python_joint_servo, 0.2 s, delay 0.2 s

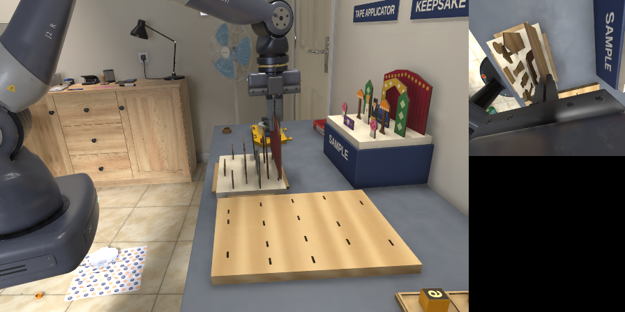R joints -6 44 68 -1 69 -67, 590 51 126, 0 -2 -100, 96 -28 1, 2. Torso joints 462. Base. Camera 312 -594 336, 25 89 -37, 95 -29 -7
arm.servo_j([-0.104, 0.762, 1.183, -0.022, 1.198, -1.172])
arm.gripper.move(0.002)
torso.move(0.462)
base.move(0.000, 0.000, 0.000)

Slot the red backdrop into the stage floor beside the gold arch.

arm.servo_j([-0.105, 0.766, 1.192, -0.022, 1.185, -1.170])
arm.gripper.move(0.000)
